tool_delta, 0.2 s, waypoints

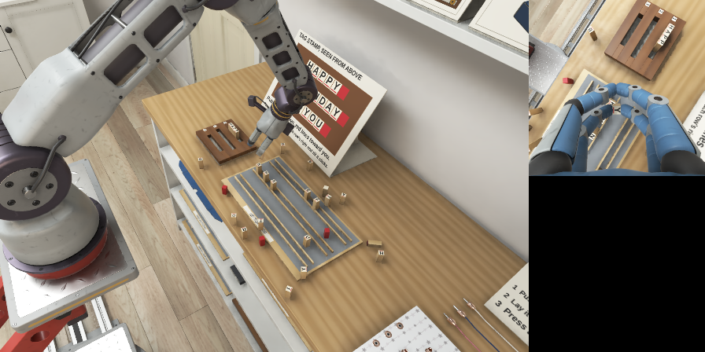R -10 727 836, -40 90 17, 42 1 91, 0, tips 18 -5 145, 18 5 145, -18 11 146, -18 -12 146. Base. Camera 834, 1 72 70, 100 -1 0

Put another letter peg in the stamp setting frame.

R546544526486500526500t500510495i500484492m500479490r500521490
